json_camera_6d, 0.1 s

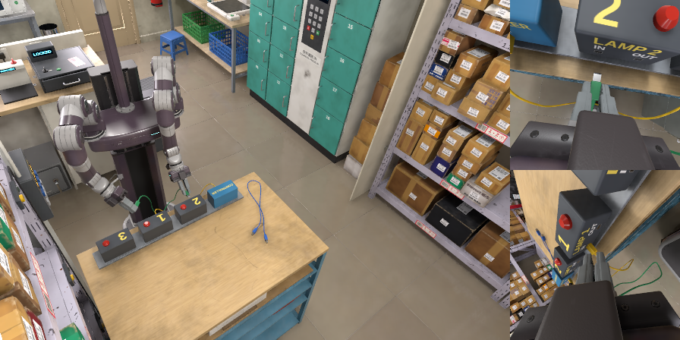R -551 177 1560, 65 63 42, -74 40 55, 7. L -344 107 1720, 26 91 32, -81 38 -44, 15. Base. Camera 1358, 5 -71 -70
{"right": {"position": [-0.551, 0.177, 1.560], "rotation": [-0.178, 0.667, -0.723, -0.736, 0.398, 0.548], "gripper": 0.007}, "left": {"position": [-0.344, 0.107, 1.720], "rotation": [0.524, 0.146, -0.839, -0.812, 0.383, -0.441], "gripper": 0.015}, "base": [0.000, 0.000, 0.000]}

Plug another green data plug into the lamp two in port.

{"right": {"position": [-0.551, 0.177, 1.560], "rotation": [-0.177, 0.668, -0.723, -0.736, 0.398, 0.548], "gripper": 0.000}, "left": {"position": [-0.343, 0.108, 1.721], "rotation": [0.525, 0.148, -0.838, -0.812, 0.383, -0.441], "gripper": 0.000}, "base": [0.000, 0.000, 0.000]}
